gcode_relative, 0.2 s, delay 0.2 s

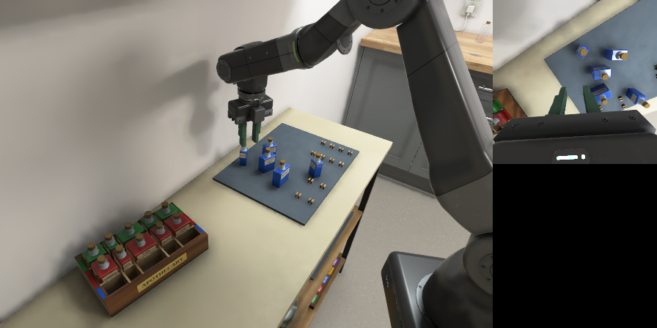R 527 -374 145, 0 1 -100, -76 -65 0, 30. Base. Camera 432 375 638, 10 -79 -61, -99 -16 4

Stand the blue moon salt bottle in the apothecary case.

G91 G1 X-16.5 Y-35.0 Z-6.4 A-0.1 B0.3 C-1.5 S29.7
